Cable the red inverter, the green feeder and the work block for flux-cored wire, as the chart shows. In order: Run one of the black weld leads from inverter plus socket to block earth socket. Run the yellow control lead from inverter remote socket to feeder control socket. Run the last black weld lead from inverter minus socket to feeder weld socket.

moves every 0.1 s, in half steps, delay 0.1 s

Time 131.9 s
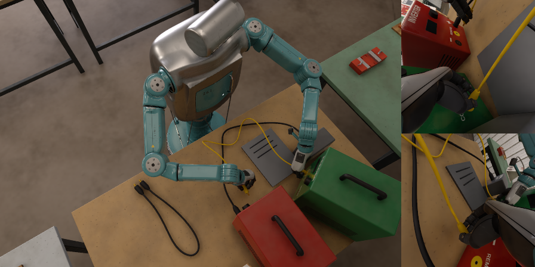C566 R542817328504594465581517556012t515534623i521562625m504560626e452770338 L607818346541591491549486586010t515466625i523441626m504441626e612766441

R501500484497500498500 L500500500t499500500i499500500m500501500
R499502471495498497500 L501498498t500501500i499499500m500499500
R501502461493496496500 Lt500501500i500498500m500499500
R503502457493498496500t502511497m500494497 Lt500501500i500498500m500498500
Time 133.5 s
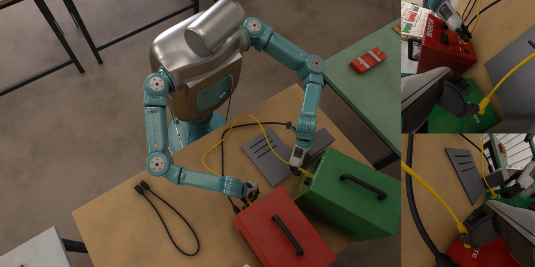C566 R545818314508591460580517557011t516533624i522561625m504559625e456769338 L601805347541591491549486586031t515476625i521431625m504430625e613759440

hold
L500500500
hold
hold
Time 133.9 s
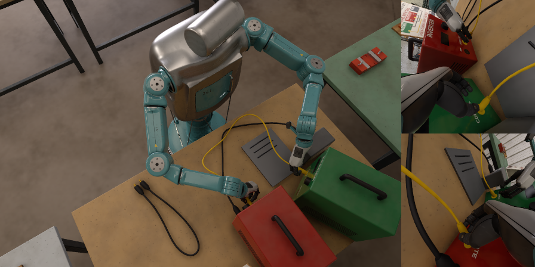C566 R545818314508591460580517557011t516534624i521561625m504559625e456769338 L601805347541591491549486586030t515476625i521431625m504430625e613759440

hold
hold
hold
Rt500518494
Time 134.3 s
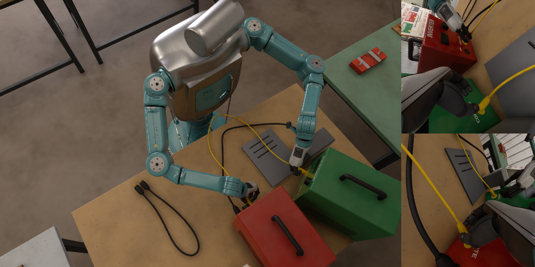C566 R545818314508591460580517557011t516534624i521561625m504559625e456769338 L601805347541591491549486586030t515476625i521431625m504430625e613759440

hold
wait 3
Rt500522491i499485494m501492497
Rt502531486i499479491m501489495
R503500492t502532485
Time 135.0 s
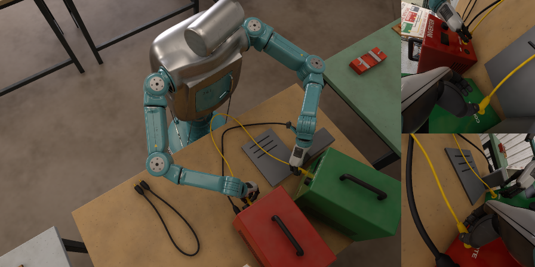C566 R545818314508591460580517557011t516534624i521561625m504559625e456769338 L601805347541591491549486586030t515476625i521431625m504430625e613759440

R505500489t502532485i497478491m501488495
R507500485i495479491
R507500485
R504498479i502477490
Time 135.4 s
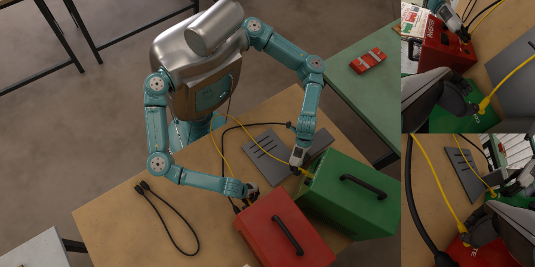C566 R545818313508592461580517557010t515535623i518561625m504559625e457769338 L601805348541591491549486586030t515476625i521431625m504430625e613759440

R504498474
R505498473
R506500475i493479491
R505500477t500533484i491480491
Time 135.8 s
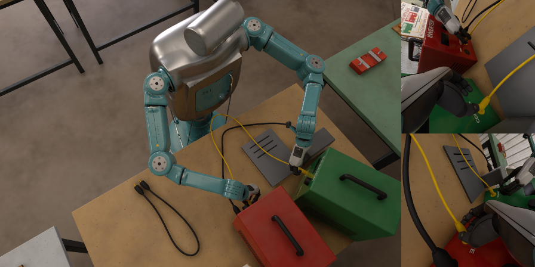C566 R546817311508592461580517557010t519534624i529560625m505559625e459768338 L601805348541591491549486586030t515476625i521431625m504430625e613759440

hold
hold
hold
R499502490
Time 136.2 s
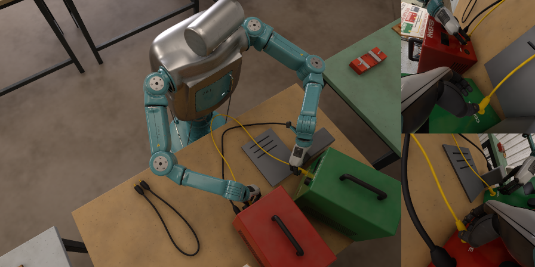C566 R546817310508592461580517558009t520536623i525562626m505560626e459768338 L601805348541591491549486586030t515476625i521431625m504430625e613759440

R499502497
R498504503
R497504508
R497504508
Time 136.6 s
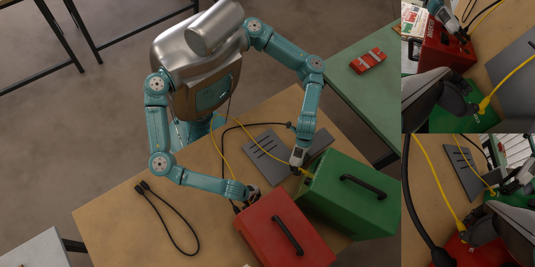C566 R546817311509591460580517557009t519536623i525562626m504560626e458768338 L601805347541591491549486586030t515476625i521431625m504430625e613759440

Rt502527487i495478491m500489494
Rt503530485i495476490m500487494
hold
Rt504531485i501476490
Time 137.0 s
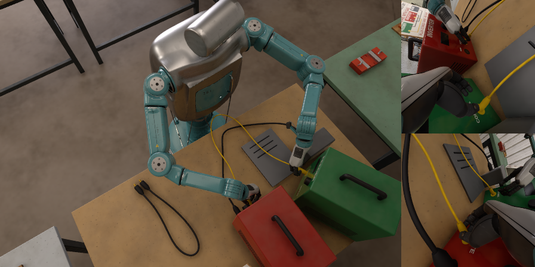C566 R546818311509591460580517557009t517536623i518562625m503559625e458769338 L601805347541591491549486586030t515476625i521431625m504430625e613759440

Rm502488495
hold
R497502505
hold
R497502505
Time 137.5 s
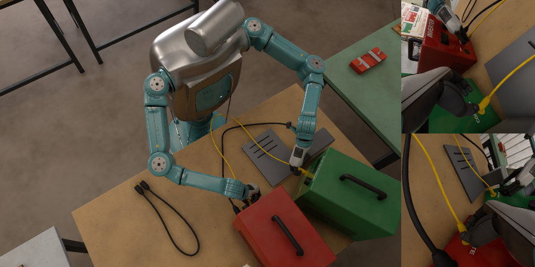C566 R546818312509591460580517557009t516536623i516561625m503559625e457769338 L601805347541591491549486586030t515476625i521431625m504430625e613759440

hold
hold
R499500502t502517494i503487496m501494498 L495480516501504503500
R500500500t500501500i500499500m500499500 L491458532500508504500
R500498500t500499500i499501500m500501500 L487434551500512504500
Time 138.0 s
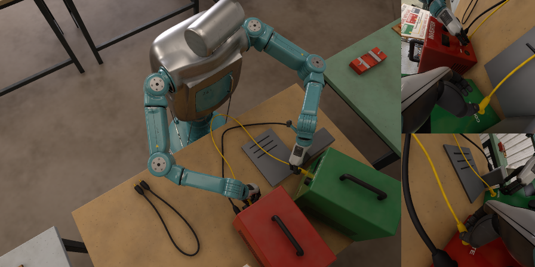C566 R546818312509591460580517557010t516535624i517562625m503559626e457769338 L601802349540591490551487585030t515476625i521431625m504430625e614759441

Rt500499500i499502500m500502500 L482424562500514507500
Rt500499499i499502499m500503499 L479416567502516508500
Rt500498500i499502500m500503500 L480414570502516508500
Rt500492500i501508500m500510500 L481414568502516508500e522460547
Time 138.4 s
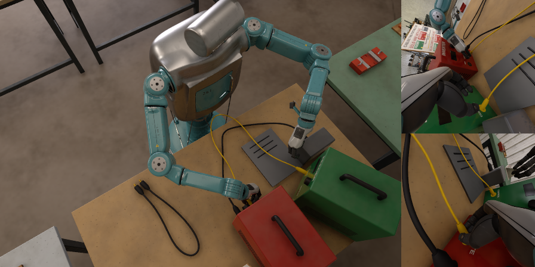C566 R546817312508591460580517557015t516533624i516564625m502561625e458769338 L596786362534593486560489579030t515476625i521431625m504430625e619753450

R500498500i503506500m500508500 L481414568502516508500
R498484506t499494501i503503500m501505500 L481412568502516508500
R497468512i503500500 L481414568501516510500
R496450521i503499500m501500500 L481414568501518510500
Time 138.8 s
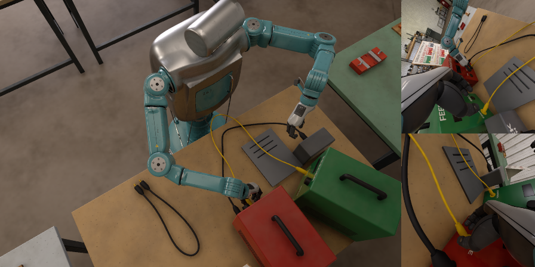C566 R546815312509591460580517557029t516525624i518570625m503569625e457768338 L592768376528595482569493572030t515476625i521431625m504430625e623746460

R495440527m501500500 L481414568502518508500
R490432531 L481414568502516508500
R484426533503500499500 L480416565502516508500
R475420536506500499500e472464492 L484428556502514508500
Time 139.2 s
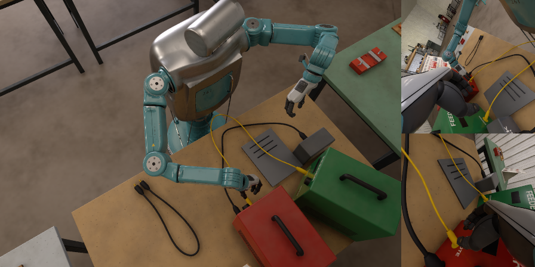C566 R544802318509591460581517557030t515525625i521569625m504569626e454764336 L587750390520596479578498563030t515476625i521431625m504430625e625740467

R467418538508500498500 L488446542501510506500
R461418539508500498500 L493470522
R460418541508500498500 L498490506502502501500
R460416541509500496500
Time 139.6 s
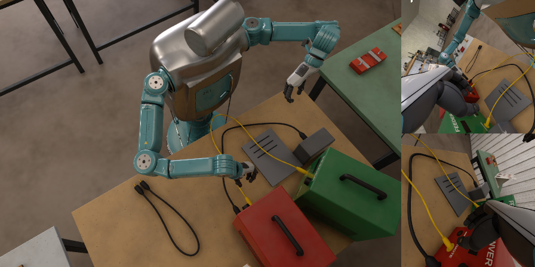C566 R537785327510593464581513557030t515525625i521569625m504569626e448757335 L585741397516596478582500558030t515476625i521431625m504430625e625736470

R460416541509500496500 L500500500
R458416540508500498500
R458416540510502499500
R460418541511502497500
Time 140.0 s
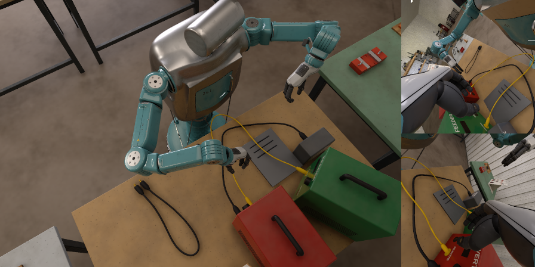C566 R528767335512594470581508558030t515525625i521569625m504569626e441751334 L585741397515597479582500557030t515476625i521431625m504430625e625736470

R460418541509500496500e477460502
R460416541508500498500
R459418538508500498500
R467432534508500498500
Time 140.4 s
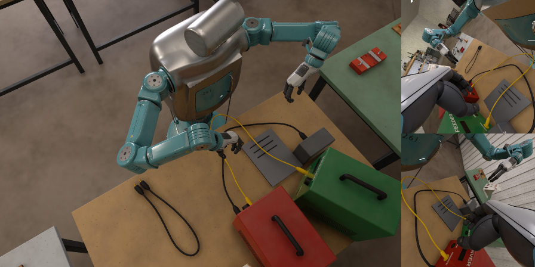C566 R520750344514596475582503558030t515525625i521569625m504569626e437743335 L585741397515597479582500557030t515476625i521431625m504430625e625736470

R475450525
R487472513503500499500
R495490504503500499500
hold
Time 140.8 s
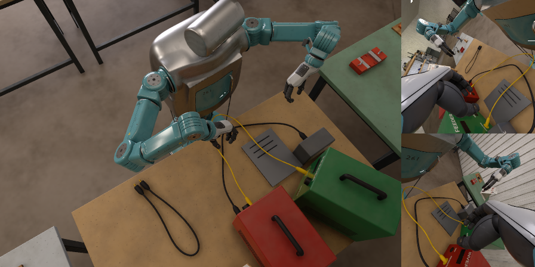C566 R515741349515596478582500558030t515525625i521569625m504569626e435738335 L585741397515597479582500557030t515476625i521431625m504430625e625736470

R501502498
hold
hold
B500500499
B500499494
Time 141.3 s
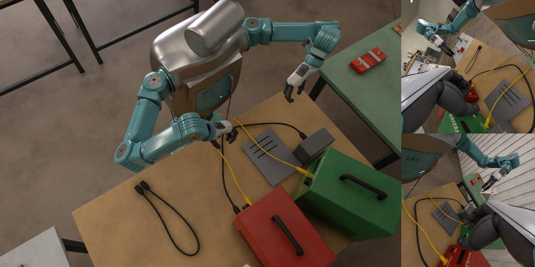C566 R515741349515597479582500558030t515525625i521569625m504569626e435738335 L585741397515597479582500557030t515476625i521431625m504430625e625736470

B500499485
B501499475
B501499464
B501498454
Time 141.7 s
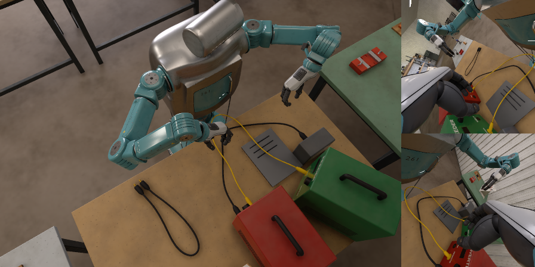C566 R509741347514597478585500553030t515525625i521569625m504569626e430738337 L581741392514597478585500553030t515476625i521431625m504430625e625736464

B501498446
B501498439
B501497432
B501497427
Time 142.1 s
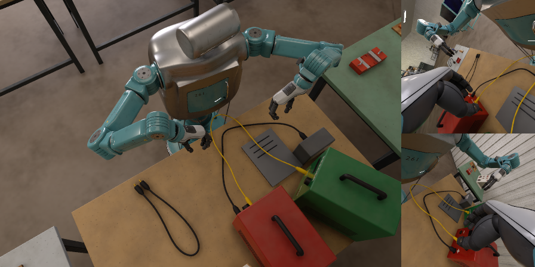C566 R489741344510597476593500538030t515525625i521569625m504569626e411738348 L568741376510597476593500537030t515476625i521431625m504430625e623736441

B502497424
B502497422
B501497421
B501497422
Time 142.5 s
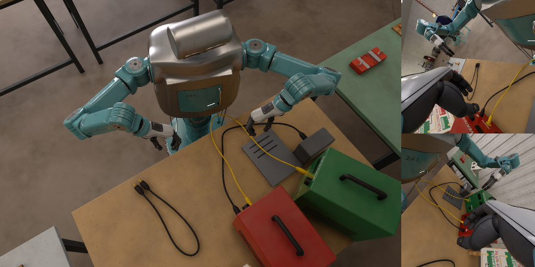C566 R461741346504597475599500515030t515525625i521569625m504569626e386738367 L545741359504597475599500515030t515476625i521431625m504430625e615736410

B501497425
B502497429
B502497434
B501497440
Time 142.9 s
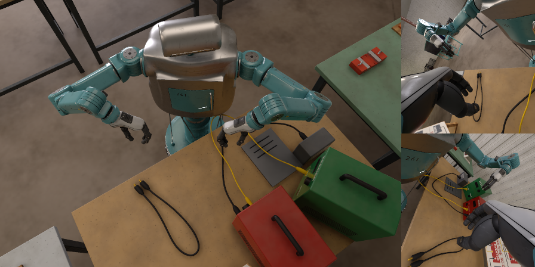C566 R435741354498597474600500492030t515525625i521569625m504569626e367738392 L520741348498597474600500492030t515476625i521431625m504430625e599736381

B501498448
B501498456
B501499466
B500499476
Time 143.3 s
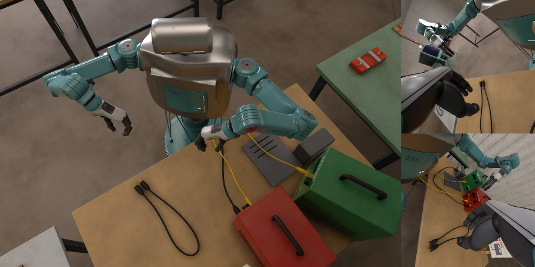C566 R420741363494597475597500477030t515525625i521569625m504569626e357738412 L502741343494597475597500477030t515476625i521431625m504430625e584736363

B500500487
hold
hold
hold
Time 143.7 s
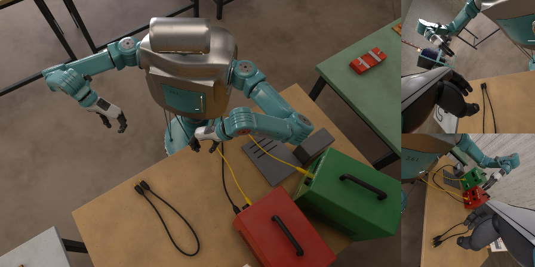C566 R416741365494597475597500474030t515525625i521569625m504569626e355738418 L499741343494597475597500474030t515476625i521431625m504430625e579736359

hold
R502510497500508500500t500498500i500502500m500501500 L505510503498508496500t500502500i500498500m500498500
R504522490498518499500m500502500 L511522505497516493500
R505536484497528501500 L517532506495524490500
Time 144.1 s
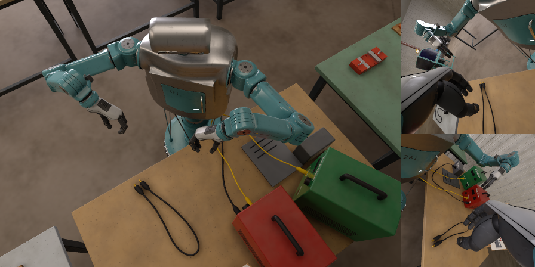C566 R417742365493597475596500470031t515524625i521570625m504570626e355738418 L499742343494596474595498470032t515477625i521430625m504429625e580736359

R506544483497534501500 L520538510494528487500
R509548482497536501500 L523542512492532486500
R507548481497536501500 L524544510492532486500
R507546481497538501500 L522544509492532486500
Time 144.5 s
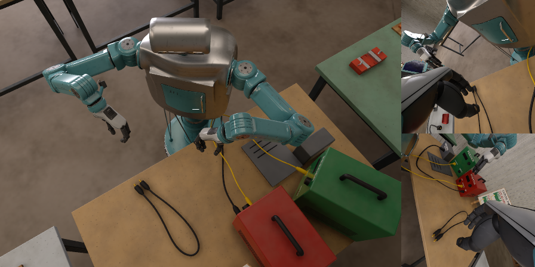C566 R418752361486596476586500448033t515523625i521571625m504571626e354741420 L504750345497595470587488451034t515478625i521429625m504428625e581739359

R506548480497538501500 L521544511495534485500
R507548481497536501500 L524544510494534487500
R507548481497536501500 L524544510496534488500
R508546479497536501500 L524544510497534489500
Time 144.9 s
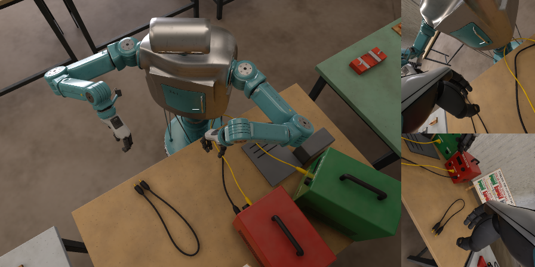C566 R419762357479596479568499427033t515523625i521571625m504571626e355744418 L509760347498594466571477433034t515478625i521429625m504428625e582743360

R508548479497538501500 L522542509499534490500
R507548481497538501500 L524542508500536493500
R507546481496536502500 L525542509502536494500
R507546481496536502500 L525542509503534495500e512512510
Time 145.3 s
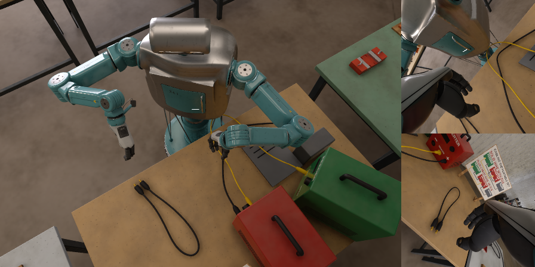C566 R420772353474595484546498411033t515523625i521571625m504571626e358747413 L514769349496594467550473417034t515478625i521429625m504428625e584747361

R508548479496536502500e527514465 L524542508504534493500
R507548478499538502500 L524542508506536494500
R506546480499538502500 L522540509505536496500
R507548481498536503500 L524542508506536499500
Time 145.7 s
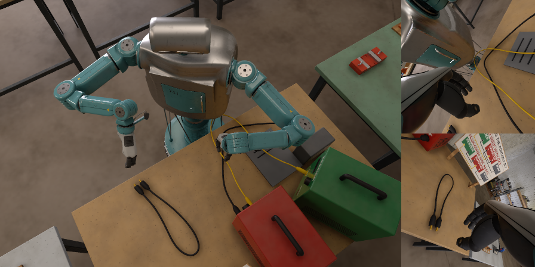C566 R422782349469595491520497402033t515523625i521571625m504571626e364750405 L518778351491595472526475407034t515478625i521429625m504428625e586750363

R507548478498536503500 L524540508507534500500
R507548478499538502500 L525540506510534499500
R506548480498538503500 L523540505509534501500
R507548481498536503500 L522542507511534502500e507508507
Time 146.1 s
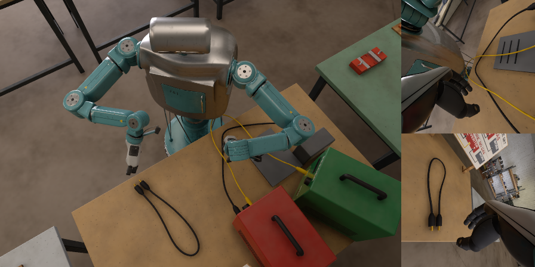C566 R423792345466594499493496400033t515523625i521571625m504571626e372756398 L523786353485597480501480402034t515478625i521429625m504428625e588754365

R507548481498536503500e541512469 L524540508512534503500e509500508
R506548480499536502500e541500469 L525538506512534503500e506502506
R505546477499536502500e543496470 L523538505512534503500e502504504
R507546478501536503500e546500472 L520540506514532504500e501502503
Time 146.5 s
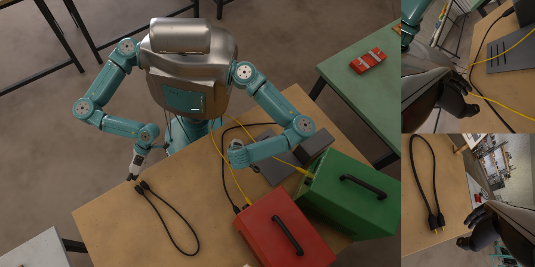C566 R424802341465593507467495406033t515523625i521571625m504571626e381759391 L528795355479598493477488403034t515478625i521429625m504428625e589755367

R507546478501538503500e550500473 L520538506514532504500e501504503
R506548480499538502500e549502474 L518532505510528504500e500502500
R506546480498536503500e550502477 L512526503506520502500e501496498
R503538483499528502500e542500482 L507514500503510502500
